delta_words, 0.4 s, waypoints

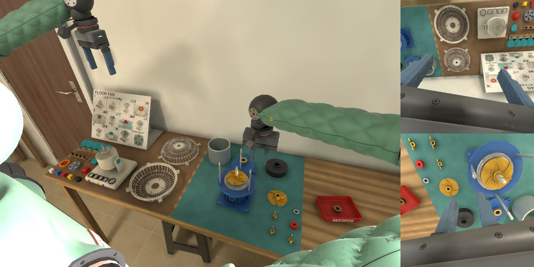R 162 553 571, 0 100 0, -93 0 38, 32. L -358 236 739, 0 100 0, -78 0 63, 110. Base. Camera 1571, -5 59 81, 100 8 0

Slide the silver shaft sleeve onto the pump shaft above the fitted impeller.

R right 77 down 39 near 34 tipaway 0 L right 0 B500500500
